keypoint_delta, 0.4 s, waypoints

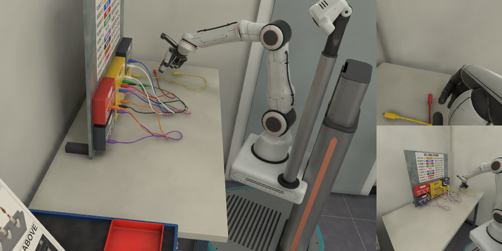R -48 866 1825, -48 87 7, 14 0 99, 8, tips 24 46 154, 25 88 156, 9 62 105, -14 57 94, -31 55 84. Base. Camera 918, 6 55 84, 99 -11 0

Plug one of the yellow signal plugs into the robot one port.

R417511485500499494494499486t500500500i500499500m500500500r500500500l501500500 B500500500
